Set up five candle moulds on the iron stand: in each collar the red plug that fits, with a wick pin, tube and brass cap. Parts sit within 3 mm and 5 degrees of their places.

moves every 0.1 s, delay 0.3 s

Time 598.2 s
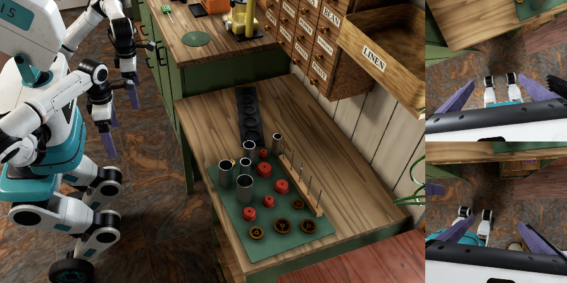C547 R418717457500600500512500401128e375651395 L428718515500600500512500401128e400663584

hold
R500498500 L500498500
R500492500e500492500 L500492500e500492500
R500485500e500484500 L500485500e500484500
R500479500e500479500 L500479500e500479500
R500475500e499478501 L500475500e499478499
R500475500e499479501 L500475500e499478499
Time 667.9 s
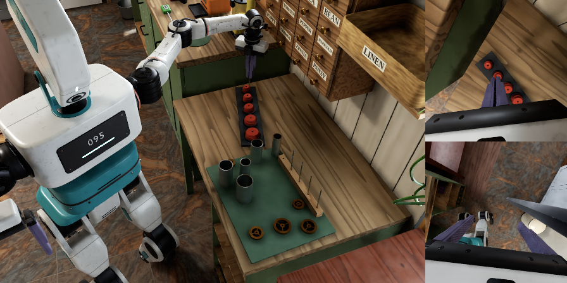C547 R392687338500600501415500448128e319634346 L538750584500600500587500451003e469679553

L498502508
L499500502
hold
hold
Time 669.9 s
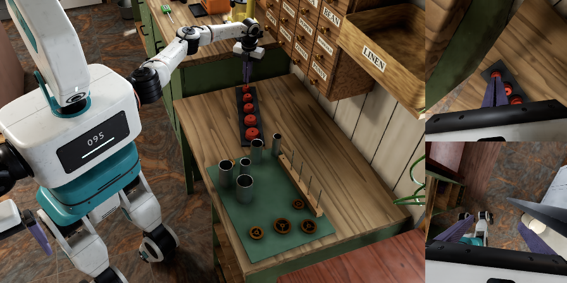C547 R392687338500600501415500447128e319634346 L536764593500600501589501454003e476685551

hold
hold
hold
hold
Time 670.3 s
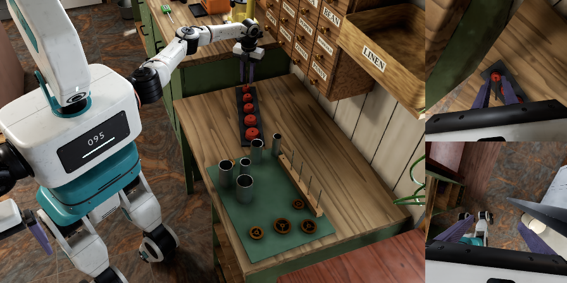C547 R392687338500600501415500448128e319634346 L536765593500600501589500454030e475685551

L500491500e500500501
L500480500
L500469500
L499461500
L500458499
L501460498
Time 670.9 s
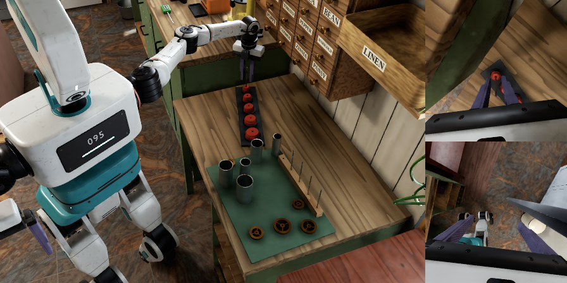C547 R392686338500600500415500447128e319634346 L537760593501600501589500454030e474684551

L503467491
L505476481499502501500e496492500
L509484468499503501500e494497501
L512490458500504500500e493499503
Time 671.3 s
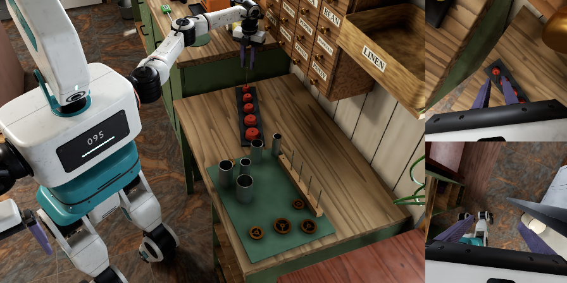C547 R392687338500600500415500448128e319634346 L536743593501600501589500454030e472676552

L513495452500505500500e495500502
L514499450499505500500
L514501449499505500500
L514502449499505500500
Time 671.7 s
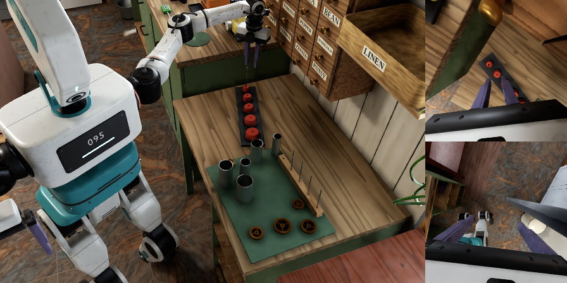C547 R392686338500600500415500447128e319634346 L540735580500600501587500451030e470674553

L514503449499505500500
L515504449499505500500e516503495
L514505450499506500500e519505494
L514505450499506500500e518503493
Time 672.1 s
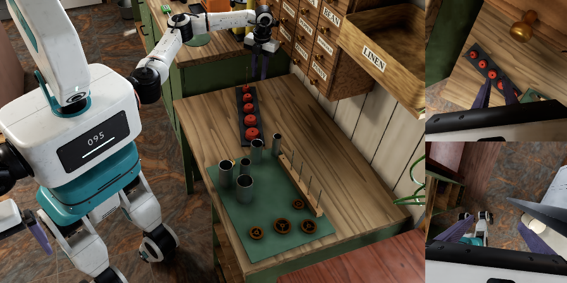C547 R392687338500600500415500448128e319634346 L545735558500600501583500444030e470673553

L514505450500505500500e521502491
L514506450500505500500e524504489
L514506449499505500500
L514506450499505500500
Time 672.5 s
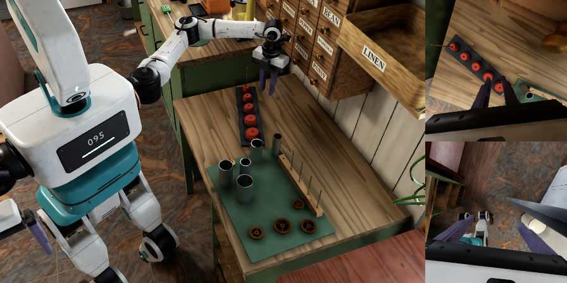C547 R392686338500600500415500447128e319634346 L551737536500600501578500437030e478674550

L514505450499505500500
L514505449500505500500
L514506450500505500500
L514506451499505500500
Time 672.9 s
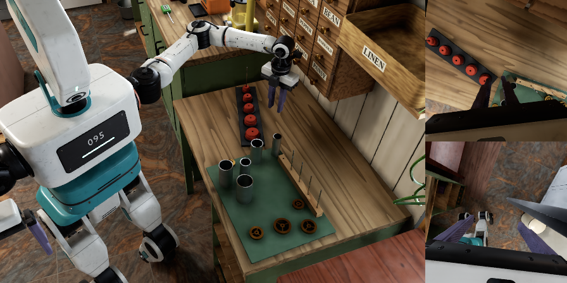C547 R392687338500600500415500447128e319634346 L557740514500600501573501432030e489676544

L514506452499505500500
L513506453500505499500
L511505459500505499500
L509503468
